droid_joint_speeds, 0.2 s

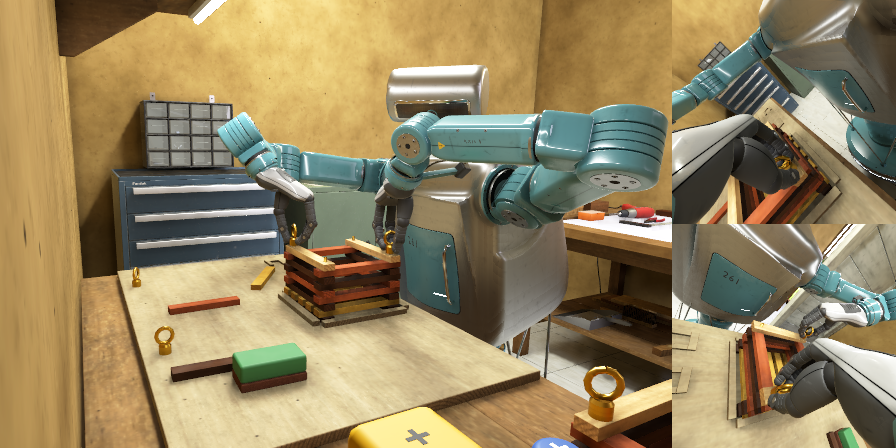R joints 114 10 -78 68 127 -95 -73, 507 9 142, 0 0 -100, -74 68 0, 13, tips 15 32 125, 21 60 125, 4 60 126. L joints 148 62 -110 132 135 -59 -37, 368 148 142, 0 0 -100, 12 99 0, 13, tips 15 -34 124, 21 -61 125, 4 -63 125. Torso joints 133. Base. Camera 877 891 338, -46 -87 -18, -89 46 1

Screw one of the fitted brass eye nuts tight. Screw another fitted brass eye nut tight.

[0.00, 0.00, 0.00, 0.00, 0.00, 0.00, 0.00, 1.00, 0.000, 0.026, -0.008, 0.000, -0.008, -0.004, 0.000, 0.000, 0.000, -0.01, 0.00, 0.00, -0.01, 0.00, -0.01, -0.01, 1.00, 0.005, -0.019, -0.009, -0.001, 0.015, -0.005, 0.000, 0.013, -0.006, 0.000, 0.000, 0.000, 0.00]
